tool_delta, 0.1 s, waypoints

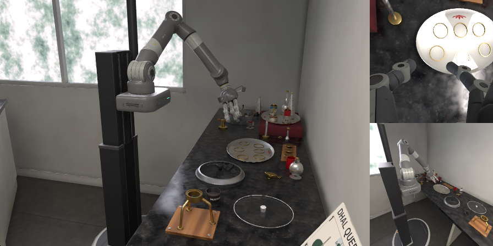R 299 467 1642, 39 88 -28, -35 -15 -93, 58, tips 0 -42 176, 30 124 157, 0 40 178, -30 124 157. Base. Camera 604, 0 29 96, 100 1 0

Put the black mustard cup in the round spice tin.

R500555509495500509500t500500500i500500500m500500500r500500500 B500500500
